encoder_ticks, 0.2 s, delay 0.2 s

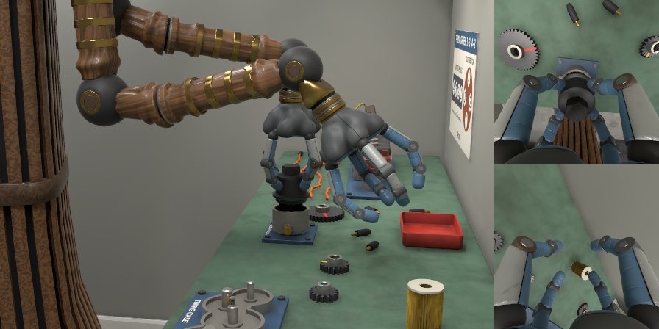R joints 34 -2 -5 108 1 -67 63, 615 -535 187, 54 -29 -79, -12 -96 27, 79, tips 0 -50 179, 49 0 179, 0 49 179, -49 0 179. L joints -92 53 98 84 -53 -80 123, 513 -162 134, 0 -1 -100, 53 -85 0, 63, tips 0 41 178, 42 0 178, 0 -42 178, -41 0 178. Torso joints 663. Base. Camera 174 -1655 500, 15 97 -21, 99 -16 0
2439,2020,1989,3277,2054,1281,2765,79,0,-50,179,49,0,179,0,49,179,-49,0,179,1000,2647,3166,3008,1450,1140,3450,63,0,41,178,42,0,178,0,-42,178,-41,0,178,663,0,0,2048

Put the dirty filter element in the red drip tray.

2405,1938,1959,3356,2053,1280,2725,80,0,-50,179,50,0,179,0,50,179,-50,0,179,963,2588,3094,3138,1533,1056,3413,49,0,21,169,11,0,163,0,-12,164,-11,0,164,664,0,0,2048
